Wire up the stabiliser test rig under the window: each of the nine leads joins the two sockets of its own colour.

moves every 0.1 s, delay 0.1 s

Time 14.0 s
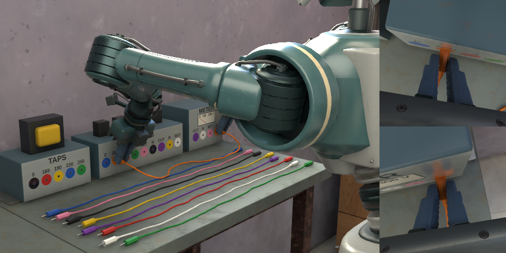C514 R525606656465587533568500573012e612531624 L455605582465588533568500573011e463529494

R501500498 L501499498
L501500498
hold
hold
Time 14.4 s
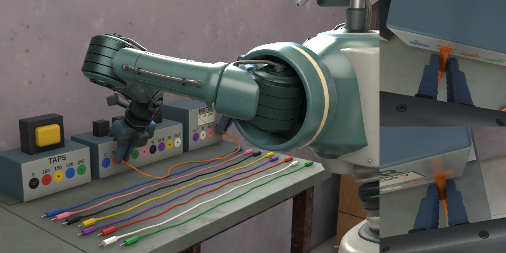C514 R525606656464587534568500573012e613531624 L455605582464587534568500573011e463529493

R500499499500500500511 L500500499500500500511
hold
R500499499
R501498499 L501498498
R505489496500504500500 L505489494500496500500
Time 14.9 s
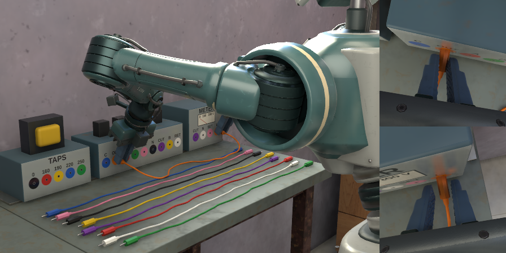C514 R525606656464587534568500573023e613531624 L455605581464587534568500573017e463529493

R508480493500508500500 L507479491500492500500
R509479491500514500500 L504476484500486500500
R508485489500519500500 L498480477500481500500
R506491488500523500500 L490489471500477500500e500488491
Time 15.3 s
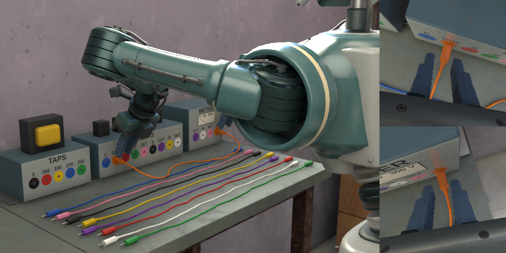C514 R528599653469587539579500561023e615527624 L457597576459587528556500583022e463523490

R505495489500525500500 L484496467500475500500e499492491
R505498490500525499500 L482501466500474500500
R504499489500525499500 L481502466500474500500
R504501488499526500500e477495497 L481503466500474500500
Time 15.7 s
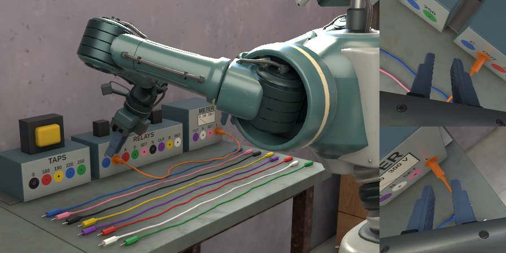C514 R530596648485586548595500530023e608524623 L450595562451587512523500597022e462521486

R503502489499526500500 L481503466500474500500
R503502490500525500500 L481503465500474500500
R503502489500525500500 L481503465499475500500
R504503488499525500500 L481502466499475500500
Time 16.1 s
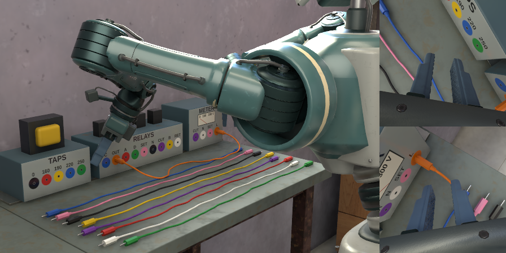C514 R532597643506586550599500487023e598524622 L441597546451587490480500598022e461522480

R503503489499525500500 L482502466500474500500
R503503489500526500500 L482503466500474500500
R503504489500525499500 L482504467500475500500
R503506491500522499500 L485506472500477500500e498504492
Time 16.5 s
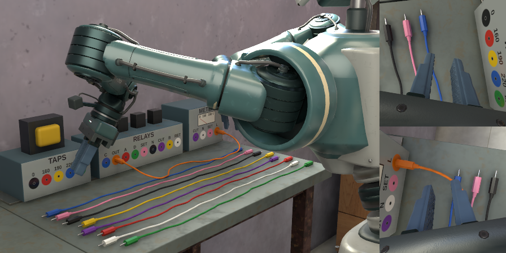C514 R533598639522586545590500456023e590526620 L434598533457587474449500586022e459524475

R502508492500519500500 L488508477500480500500e499503496
R501512495500514500500 L493512486500486500500
R501515498499509500500 L497515493500491500500
R501511499500505500500 L499511498
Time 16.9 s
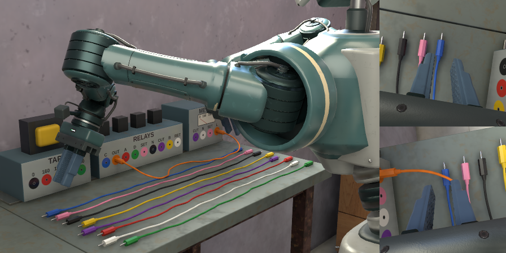C514 R534602636533586538576500434023e585529619 L430602525465587464428500570022e459527475

L500504500500499500500
R500500500
hold
R501500501
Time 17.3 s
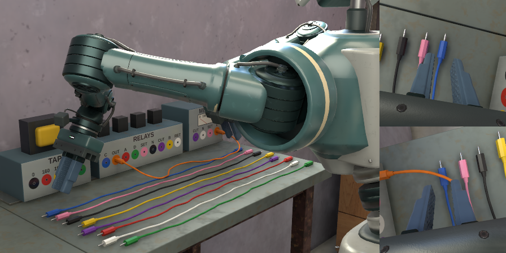C514 R534604636534586537574500432023e585530619 L430604524466587463426500568022e459527475

R505500506 L499503500
R510501511 L498505499
R513502515 L498507498
R513502516 L498507497
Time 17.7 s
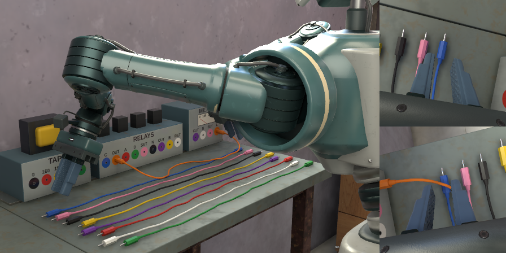C514 R537604640534586537574500432023e589530620 L429606524466587463427500568022e458528475

R513504515e512497503 L498507497
R512508514 L497508497
R510513511 L497508497
R508517509 L498508497
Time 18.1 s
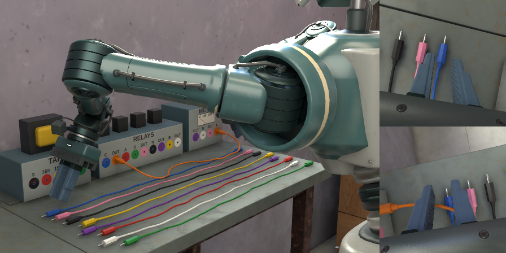C514 R543608646534586537574500432023e592530621 L428609523466587463427500568022e458530475

R507519507 L498507498
R504518505 L497507498
R497512497 L497507497
R490506488 L497507497
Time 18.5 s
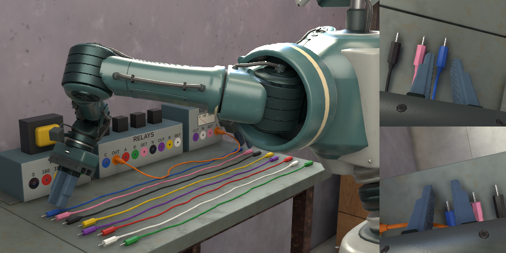C514 R544615647534586537574500432023e592534622 L427612522466587463427500568022e458532474

R485501484 L497507497
R486501484 L498507497
R489501488 L499505498
R493501492 L499503499
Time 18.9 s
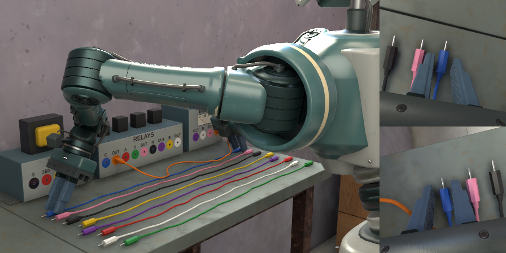C514 R538615641534586537574500432023e587535620 L426615521466587463427500568022e458533474

R497500496
L500501500
hold
R500500500499500500477 L500500500500500500477
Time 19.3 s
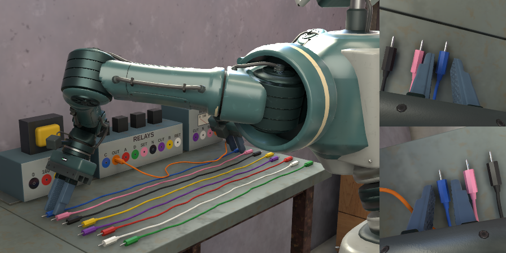C514 R538615640534586537574500432023e586535620 L426615521466587463427500568022e458533474

hold
hold
hold
hold
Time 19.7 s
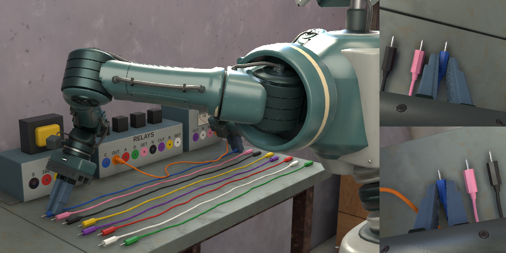C514 R538615640534587537574499432011e586535620 L426615521466587463427500568011e458533474

hold
R498488499500496501500 L502488502500504500500
R495475496500491502500 L504476504501508500500
R489464489501486503500 L505469508503514500500
R480462482500481503500 L505470512503519500500
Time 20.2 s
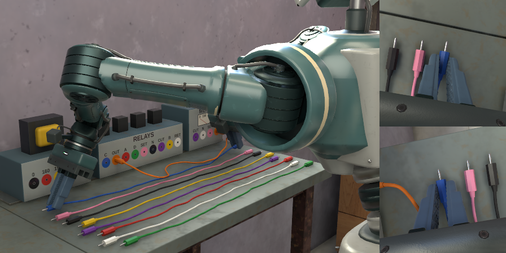C514 R536609639529587539579501439011e589530620 L427609522463587467432499574011e458529470

R466473471500477503500 L505477515503523500500
R455487462500475504500 L506485516504525500500
R449496456500475504500e470495487 L506492516504525500500e502492486
R448499455500475504500e468496484 L505495517504525500500
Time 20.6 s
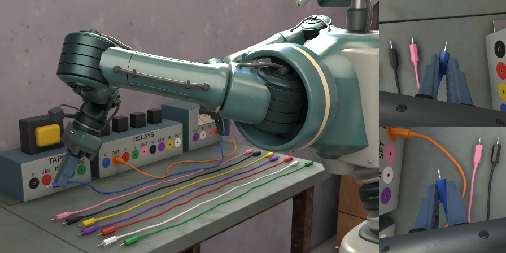C514 R520599626510588546595506469011e582525617 L429600528455588487461494592011e458524464

R448500454500475505500 L505497518504526500500
R447500454499475505500 L505499517504526500500
R447500454499474505500 L505499517505526500500
R448500454499474504500 L505499517505525500500
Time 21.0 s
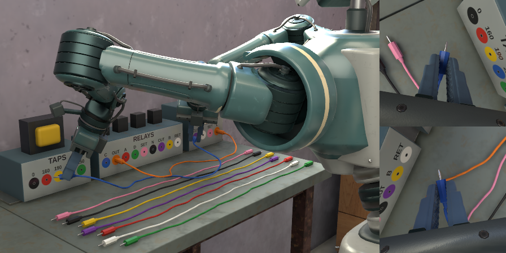C514 R498599606487588545599511506011e568526609 L431599535454588510499489599011e459525458

R448500454500475505500 L505500517504525500500
R447499454500475505500 L505501518504526501500
R447499454499474505500 L505502518504526501500
R448501456499475505500 L505503517504525500500
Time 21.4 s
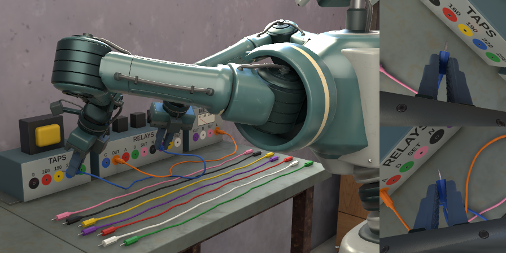C514 R475599586466587536589517542011e556530598 L433599543461587532536483592011e459527453

R453505462500477505500 L504505517504523500500
R460511470500480504500 L503508516503520500500
R472516485500486503500 L500514513502514500500
R484518497499492502500 L498516510501508500500e498504510
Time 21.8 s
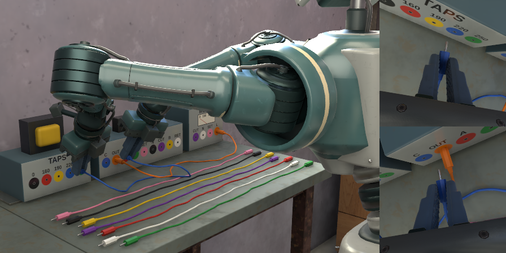C514 R456602571452585522570521568011e548537589 L435601550474585546562478575011e458530454

R494512502 L499512506501504500500
R499505502
hold
hold
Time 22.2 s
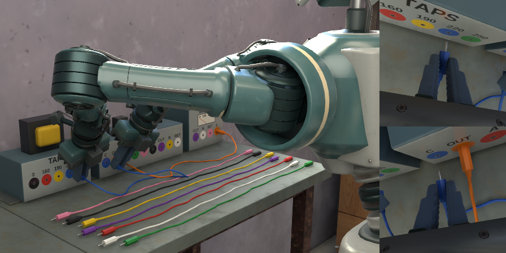C514 R453606571450584520566523571011e547540588 L435606552477584549566477571011e458531455

hold
hold
R497498505 L497499502
R493498509 L494499505
R491499510 L492500508
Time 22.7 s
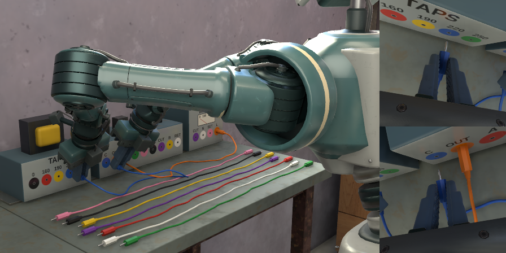C514 R452605573450584520567523571011e547540588 L434605553477584549566477571011e458531456

R489500510 L490500510
R487500511 L487500511
R486499514 L485499513500500501500
R490499511 L487499510
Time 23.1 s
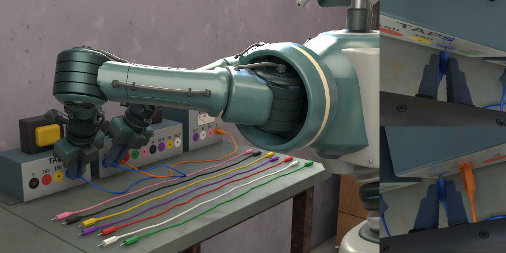C514 R448605577451585519567522571011e545543585 L431605556478585548566477571011e457532461

hold
R493499507
hold
hold
R498499503 L496500503
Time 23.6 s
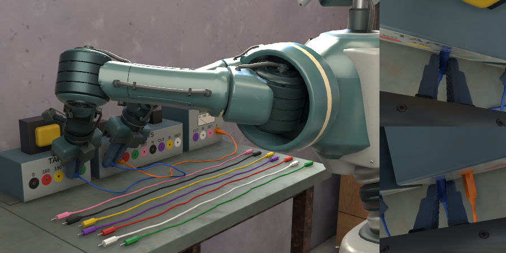C514 R448605577452585519567522571011e545543584 L430605556478586547566478571011e457532462

R501499499 L500500499
R502499499 L501500498
R502499499
hold
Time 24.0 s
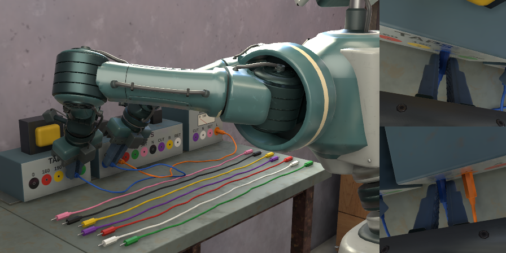C514 R448606577450584519566523571011e546542586 L430605556476584548567478571011e457532460

hold
R501499500501500500512 L500500499500500500512
hold
hold
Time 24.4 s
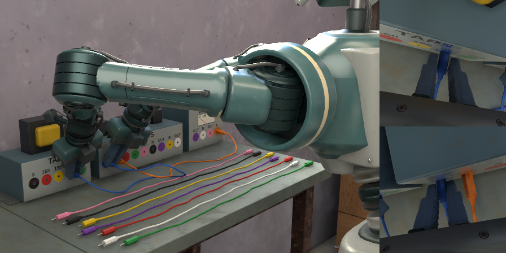C514 R448605577450584520566522572021e546542586 L430605556476584549566477571023e457532460

R502498500500501499500 L501498499500499500500
R506489498500504499500 L503489495499496500500
R513480497500508499500 L505480489499492500500
R525476504500513498500 L505478484498486500500
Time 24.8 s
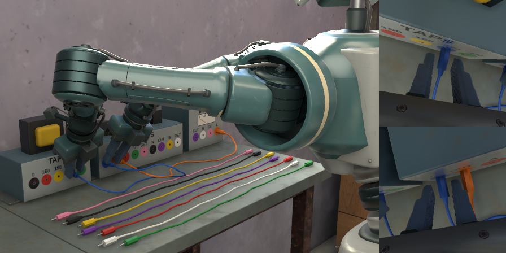C514 R451601576452585523571522567023e546538587 L431601554474585546562478575023e458529457

R537479513500518496500 L505483481497481499500e503486494
R547489525500523496500 L504490480496477499500e503486498
R554498533500525495500 L503495479496475500500
R556502537500525495500 L502499480496475500500
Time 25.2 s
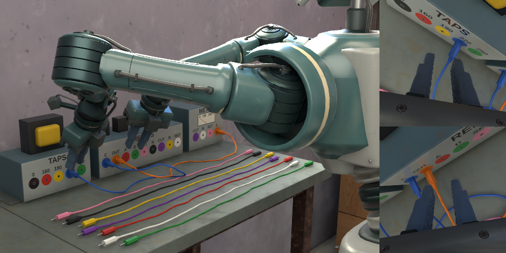C514 R470595585465587536589518542023e554529597 L433596545461587531535482592023e459524456

R557502538500526495500e526485524 L502501481496475500500
R557503538500526495500e526488522 L502502481496475499500
R557503538500526495500 L502501481496474499500
R557503537500525495500 L502502481496475500500
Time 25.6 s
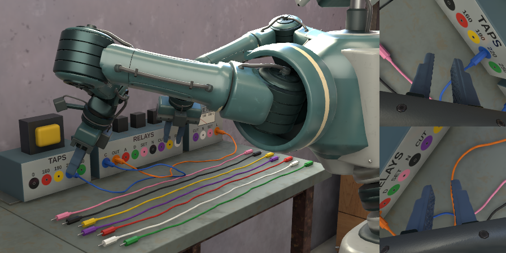C514 R494596601486588545599513507023e566524607 L433596536454588510498488599023e459523459

R557502537500526495500 L503502481496475500500
R557503537500526495500 L503503481495475500500
R557503537500526495500 L503503481495475500500e501495514
R557503537500526495500 L503504481496474499500e501496512
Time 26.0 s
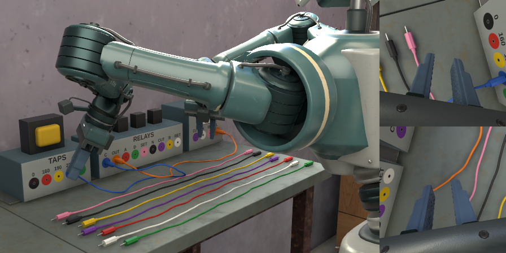C514 R521597619512588546593506465023e580524615 L435598527455588484458495591023e459522465

R555503536500525495500 L502503482496475500500e500500511
R548505531500522495500 L502505483496478500500
R539509525500520496500 L502508487497481500500
R524514515500515497500 L501512491498485500500
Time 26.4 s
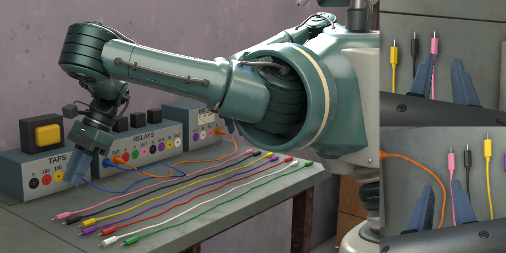C514 R539599630529587539580501440023e592525620 L436600521462587468434499575023e459523469

R510516506500509498500 L501515496499491500500
R502512501500504499500 L500511499499496500500
hold
hold
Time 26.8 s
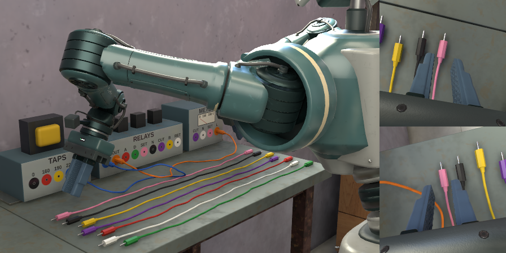C514 R542604631533587537574500433023e592528621 L436604520465586464428500569023e459525471

hold
R502508503500501500500 L497508497e498508496
R504517506500502500500 L494517493e496518493
R506523508500502499500 L492523491
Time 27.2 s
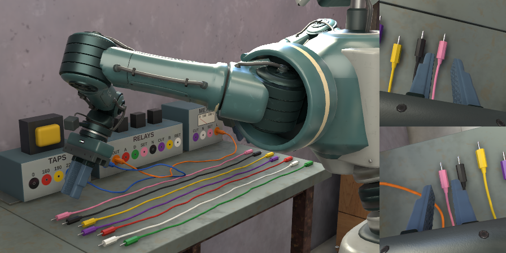C514 R543609633534587536573500432023e592529621 L434609519465586464428500569023e458529470

R506523508 L492523492
R506518506500501500500 L494517493
R504511504 L496511495
R502505502 L498505498
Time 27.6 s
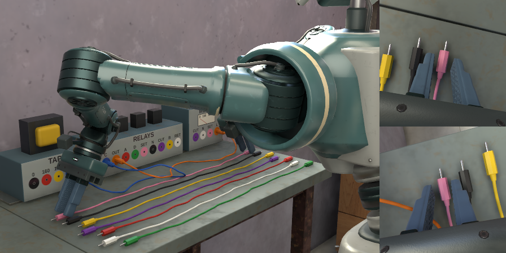C514 R545615635535587536572499431023e592533622 L432615516465586464428500569023e457533469

hold
hold
R500500500500500500477 L500500500500500500477
hold
hold
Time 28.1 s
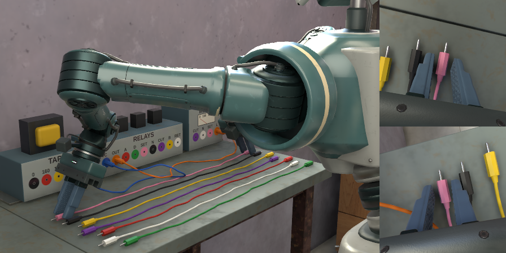C514 R545615635535587536572500431018e592534622 L432615516465586464428500569016e457533469

hold
hold
hold
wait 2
R498488499500496500500 L502488502500504500500
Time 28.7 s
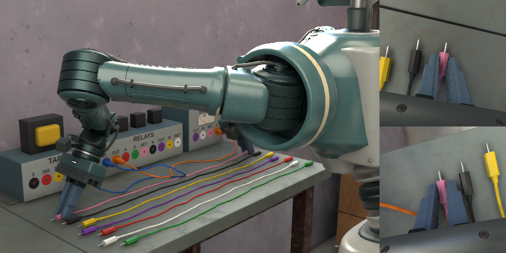C514 R545615635535587536572500431012e592534622 L432615516465586464428500569011e457533469

R496475497500491500500 L504475506500508500500
R493468497501485501500 L508465512500514500500
R491470499501480500500 L513464520500518499500
R489477503500477500500e510484499 L519473532500522500500
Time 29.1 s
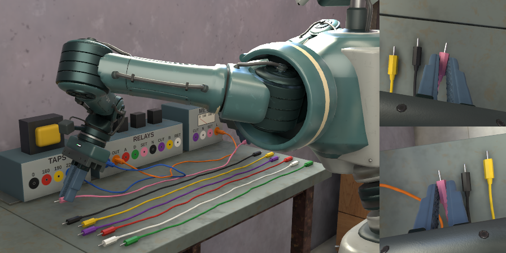C514 R542604634526586543585500447012e596527622 L435602521459587471442500582011e458527466

R488485505500475500500e510487499 L524485543500525500500e504488523
R488491507500474500500 L527494550499526500500
R488493508500474500500 L528498552500526500500
R489496508500474500500 L529500552500525500500
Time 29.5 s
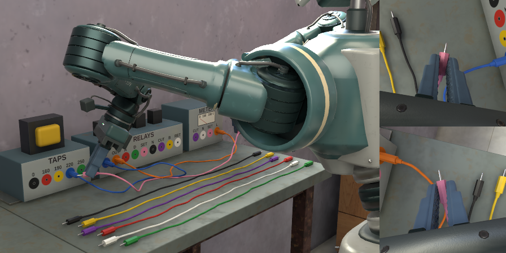C514 R537599637509587549598500482012e600523622 L446598541451586488476500597011e460523478

R488497508501474500500 L529500552500525500500
R488498509501474501500 L529499553501526500500
R488499509500475501500 L529499552501526500500
R488500508500474500500 L529499552500526500500e513499532
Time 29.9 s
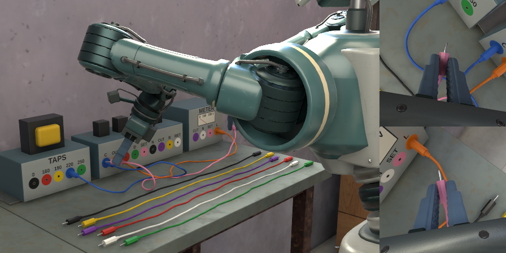C514 R532598640489586549598500521012e607523623 L459598563450587507514500599011e464524492

R488500509500474500500 L529499552500526500500
R488501509500474500500 L529499552500526500500
R488503508500474500500e511503501 L529501550500525500500
R488505508501477500500e507503501 L523506544500523500500
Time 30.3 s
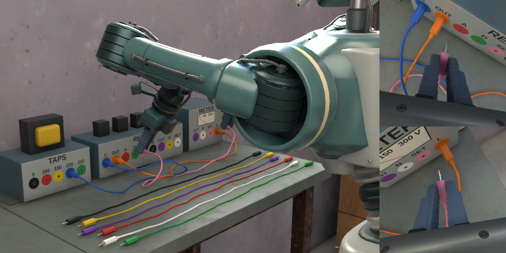C514 R526599644470587540580500560012e612525623 L474598587458587526554501584011e470525505

R489508508501480500500e503504501 L516510537501519500500
R491514507500486500500 L506516524501514500500
R493517506500492500500 L498518511500508500500
R496512503500496500500 L496513503
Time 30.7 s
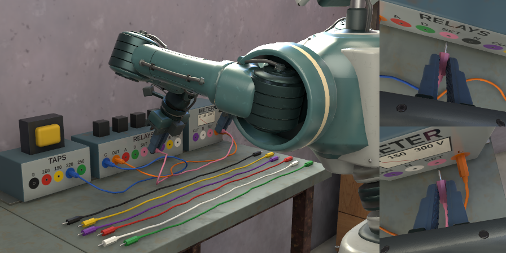C514 R523604647464587535569500573012e612528624 L476604596463587533568501574011e473530511

hold
hold
hold
hold
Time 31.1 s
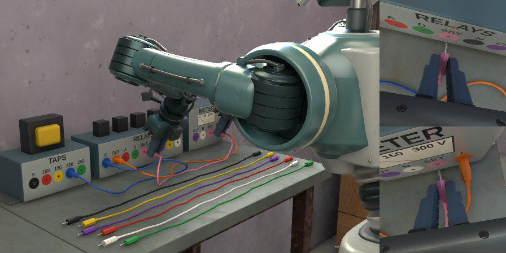C514 R523605647463587534568500574012e611528624 L476605596463587533568500574011e473531511

hold
hold
R498500502502500502500 L499500502
R496501503504500504500 L497501504
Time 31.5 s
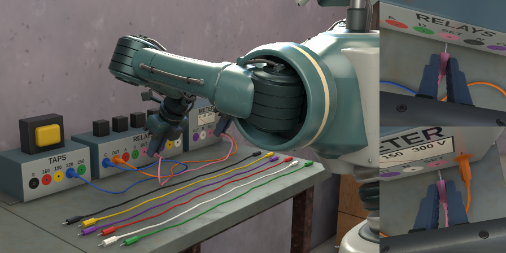C514 R522605648462585536568500574012e612528624 L475605597463587533568500574011e473531511

R494501505503500504500 L494501507
R492500507 L492500508
R494500505 L495500505
hold
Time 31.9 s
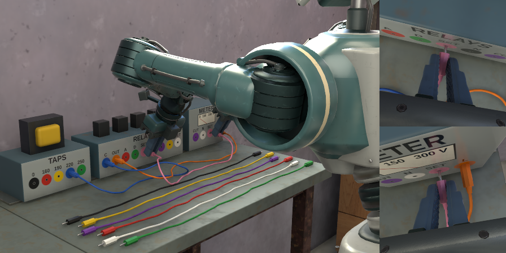C514 R521606649460584537568500574012e611529624 L474606599463587533568500574011e474532512

L497500502
hold
L496500503
L491500508
L486500512
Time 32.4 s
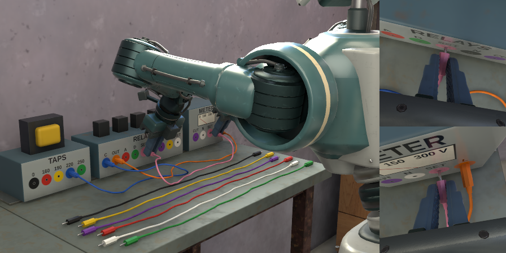C514 R521606649460584537568500573012e611529624 L473606600464587533568501574011e474532513

L488500510
hold
hold
L491500507503500502500
L493500505
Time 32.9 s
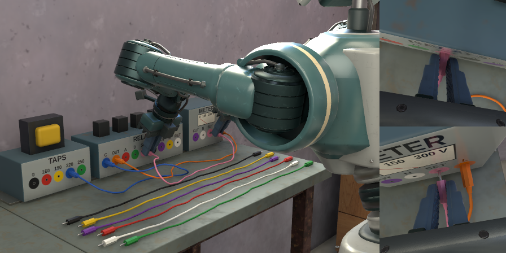C514 R521606649460584537568500573012e611529624 L472606600465588532568501574011e474533513

L499500500
L501500498
L502500498
hold
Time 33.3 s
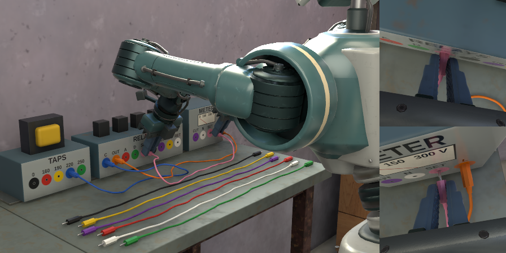C514 R521606649460584537568500574012e611529624 L472606600463586534568500573011e474533512

hold
R500500501
R504500496501500500500
R505501495498500497500
